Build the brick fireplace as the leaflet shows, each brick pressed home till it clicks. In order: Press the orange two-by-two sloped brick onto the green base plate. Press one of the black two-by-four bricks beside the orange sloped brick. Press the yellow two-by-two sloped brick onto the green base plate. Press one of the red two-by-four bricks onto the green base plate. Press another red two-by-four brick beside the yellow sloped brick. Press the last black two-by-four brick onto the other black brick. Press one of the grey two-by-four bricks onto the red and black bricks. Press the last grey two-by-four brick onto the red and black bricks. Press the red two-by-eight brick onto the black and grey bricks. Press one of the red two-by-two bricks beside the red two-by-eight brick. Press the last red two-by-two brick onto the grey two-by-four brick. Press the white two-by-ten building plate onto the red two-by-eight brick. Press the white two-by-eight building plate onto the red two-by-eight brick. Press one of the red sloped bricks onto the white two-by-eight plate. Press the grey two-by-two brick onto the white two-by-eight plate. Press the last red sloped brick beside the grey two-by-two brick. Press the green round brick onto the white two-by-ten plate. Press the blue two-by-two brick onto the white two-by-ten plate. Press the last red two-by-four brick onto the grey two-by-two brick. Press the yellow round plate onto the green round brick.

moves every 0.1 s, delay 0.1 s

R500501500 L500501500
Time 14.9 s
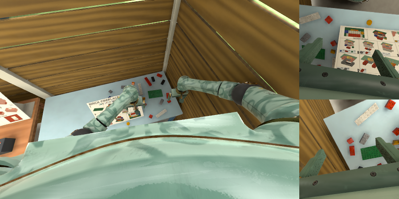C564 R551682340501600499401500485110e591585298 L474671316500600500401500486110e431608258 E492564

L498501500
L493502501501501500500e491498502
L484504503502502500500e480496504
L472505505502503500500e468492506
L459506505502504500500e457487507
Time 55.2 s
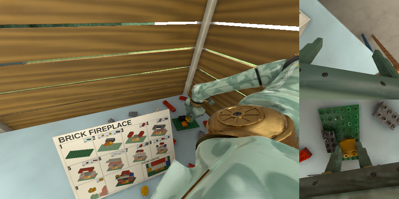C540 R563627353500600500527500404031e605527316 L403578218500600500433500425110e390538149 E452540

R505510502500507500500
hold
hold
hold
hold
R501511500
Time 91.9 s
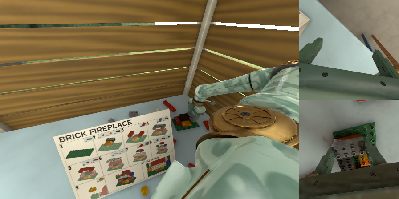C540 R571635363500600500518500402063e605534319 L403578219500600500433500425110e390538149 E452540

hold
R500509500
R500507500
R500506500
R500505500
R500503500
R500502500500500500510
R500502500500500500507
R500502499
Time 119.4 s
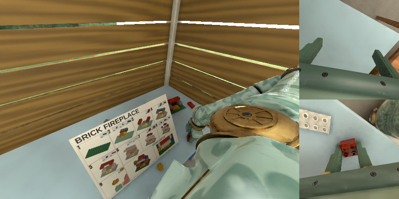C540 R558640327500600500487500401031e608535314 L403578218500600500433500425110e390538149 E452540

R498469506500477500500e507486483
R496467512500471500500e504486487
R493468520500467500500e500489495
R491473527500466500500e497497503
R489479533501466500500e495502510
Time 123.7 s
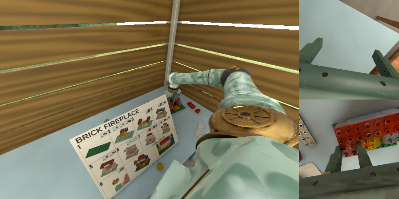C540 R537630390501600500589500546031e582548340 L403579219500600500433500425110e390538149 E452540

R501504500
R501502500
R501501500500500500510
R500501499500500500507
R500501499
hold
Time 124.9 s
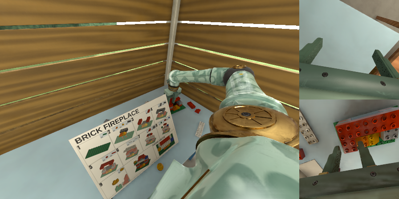C540 R537625389501600500590500544038e584547339 L403578219500600500433500425110e390538149 E452540

R496493461493524498500
R494498453491527498510
R492503449490529499500
R492508449489529500500
R493517456489527501500
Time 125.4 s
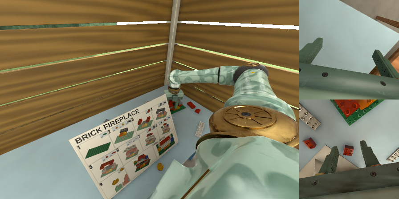C540 R534621365499599486600500497048e591542334 L403579219500600500433500425110e390538149 E452540

R494524466490524502500
R496525480494519502500
R499522492498513501500
R500513497
R500505499
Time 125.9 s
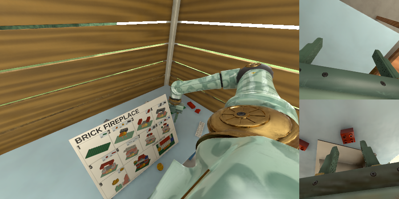C540 R532632353491597477592500462048e591543334 L403578219500600500433500425110e390538149 E452540

R500501500500500500500
R500501500
R500502500
R500509500
R500516500500501500500
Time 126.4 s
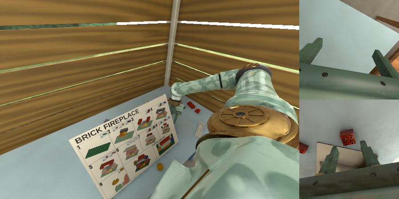C540 R532633353490597477592500462048e591543334 L403578219500600500433500425110e390538149 E452540

R500518500
R500516501
R500512500
R501508499
hold
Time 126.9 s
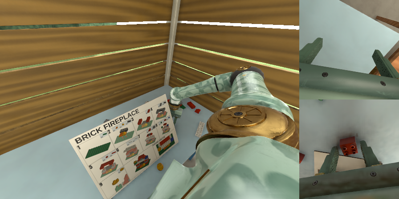C540 R532641353490597477592500461048e588546336 L403578219500600500433500425110e390538149 E452540

R500501500
hold
R500501500500500500460
R500501500500500500460
R500501500500500500460
R500501500500500500490
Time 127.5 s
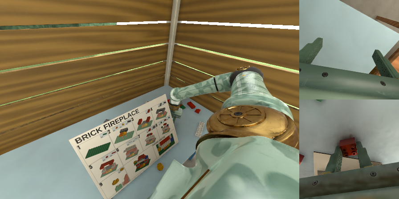C540 R532641353490597477592500461031e588546336 L403578219500600500433500425110e390538149 E452540

R500501500500500500490
R500501500500500500490
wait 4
R500490500500507500500
R500479501500515500500
R502472504500524500500e517488486 Le501500500
R503470507500530500500
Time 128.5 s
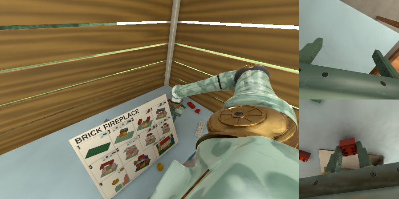C540 R532635353487597479585500447031e590544334 L403578219500600500433500425110e390538149 E452540

R505470512500533501500
R509472517499534500500
R512476522499534500500
R514482526500534500500
R516487530500534500500
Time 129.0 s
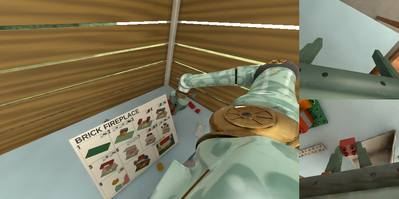C540 R537619364477597492531500405031e600537325 L403578219500600500433500425110e390538149 E452540

R518491531500534500500
R519496532500535500500
R519499532501534500500
R519500533501534500500
R520500533500534500500
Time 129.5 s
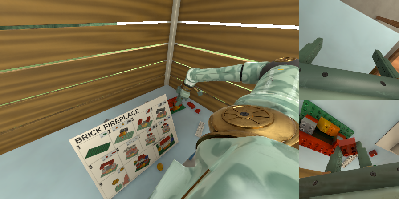C540 R546616380476597506474500404031e600535324 L403578219500600500433500425110e390538149 E452540

R520501532500534500500e497505504
R519502531500533500500
R519504530500532500500
R517507526501529500500
R512511518501522500500
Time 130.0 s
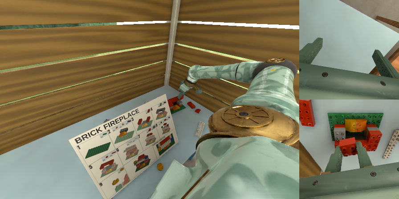C540 R556617397484597518422499437031e598537327 L403578218500600500433500425110e390538149 E452540

R506514509500515500500
R502510503
R501504501500502499500
hold
hold
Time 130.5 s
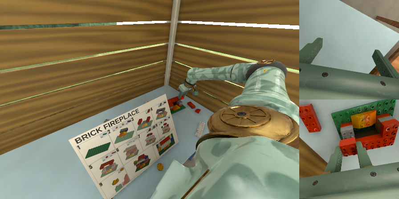C540 R559621401489597522412500453031e595539330 L403578218500600500433500425110e390538149 E452540

R500510498
R501519498
R501518500
R500512501
R499507500
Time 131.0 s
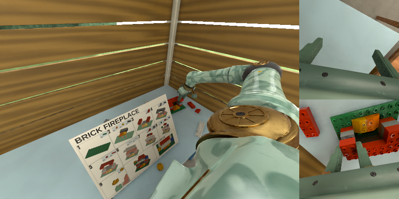C540 R559627401489597521412500453031e594541331 L403578218500600500433500425110e390538149 E452540

R500505500
R500504500
R500504500
hold
hold
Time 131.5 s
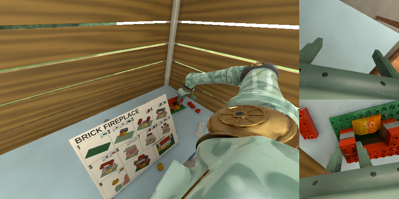C540 R559629401489597522412500453031e593541332 L403578218500600500433500425110e390538149 E452540

R500504499
R500507499
R501510499500500499500
R501512499
hold
hold
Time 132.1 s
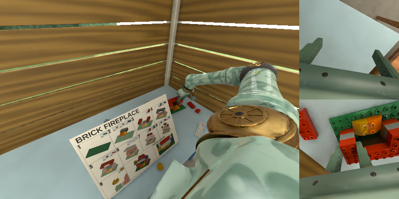C540 R559630401489597523411501453031e593542333 L403579219500600500433500425110e390538149 E452540

hold
R500508499
R500507499
R501506499
R501504499
R501503499
R501502499499500500510
R500502499499500500506
hold
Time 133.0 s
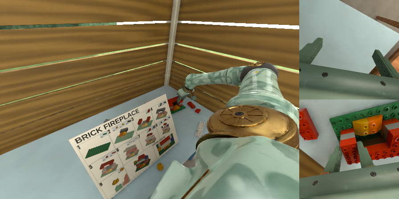C540 R559630401489597522412501453041e593541332 L403578218500600500433500425110e390538149 E452540

R500501500
hold
hold
R499486498497500499500
R494473496494500497500
R478476493493499496500
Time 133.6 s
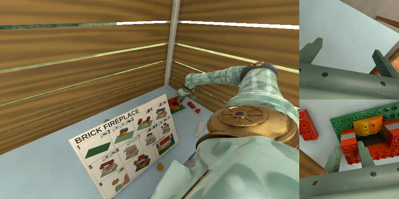C540 R558626400490598519411500453037e593540332 L403578218500600500433500425110e390538149 E452540

R462487489492498496500
R453495488492498496500
R451500487493498496505
R452502487493498496500
R452502487493498497500
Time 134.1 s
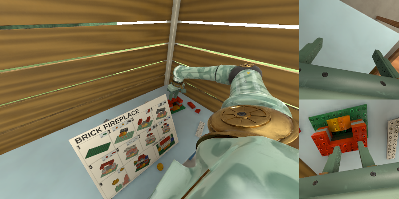C540 R539620395497600506413500451042e585546338 L403578218500600500433500425110e390538149 E452540

R452505488496499498500e471511515
R452509489499499499500
R456516490500498500500
R464523491
R478524495500499501500
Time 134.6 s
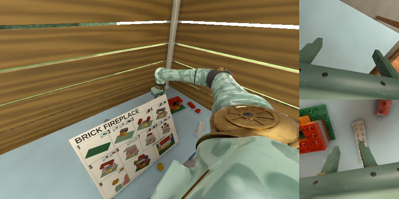C540 R513624389500600500414500448042e569553346 L403578218500600500433500425110e390538149 E452540

R490522497
R497513499500499500500
R500505500
hold
hold
